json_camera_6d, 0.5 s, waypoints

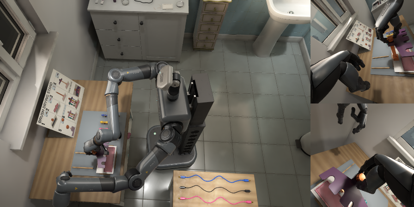R -372 292 1382, 1 44 90, -98 19 -8, 22, tips 16 27 123, 25 65 125, 6 64 124, -13 42 57. L -468 433 1261, 2 44 90, 53 76 -38, 46, tips 17 -15 124, 26 -78 125, 6 -78 125, -13 -40 66. Base. Camera 1597, -1 -44 -90
{"right": {"position": [-0.372, 0.292, 1.382], "rotation": [0.202, 0.878, -0.434, -0.979, 0.187, -0.077], "gripper": 0.022, "thumb": [0.016, 0.027, 0.123], "index": [0.025, 0.065, 0.125], "middle": [0.006, 0.064, 0.124], "ring": [-0.013, 0.042, 0.057]}, "left": {"position": [-0.468, 0.433, 1.261], "rotation": [0.850, -0.479, 0.219, 0.526, 0.761, -0.380], "gripper": 0.046, "thumb": [0.017, -0.015, 0.124], "index": [0.026, -0.078, 0.125], "middle": [0.006, -0.078, 0.125], "ring": [-0.013, -0.040, 0.066]}, "base": [0.000, 0.000, 0.000]}

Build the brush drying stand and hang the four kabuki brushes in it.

{"right": {"position": [-0.374, 0.293, 1.382], "rotation": [-0.509, 0.776, -0.373, -0.861, -0.456, 0.225], "gripper": 0.022, "thumb": [0.016, 0.026, 0.123], "index": [0.025, 0.066, 0.125], "middle": [0.006, 0.065, 0.124], "ring": [-0.013, 0.042, 0.057]}, "left": {"position": [-0.469, 0.434, 1.261], "rotation": [0.850, -0.479, 0.218, 0.526, 0.761, -0.379], "gripper": 0.046, "thumb": [0.017, -0.015, 0.124], "index": [0.027, -0.077, 0.125], "middle": [0.006, -0.077, 0.125], "ring": [-0.013, -0.040, 0.066]}, "base": [0.000, 0.000, 0.000]}
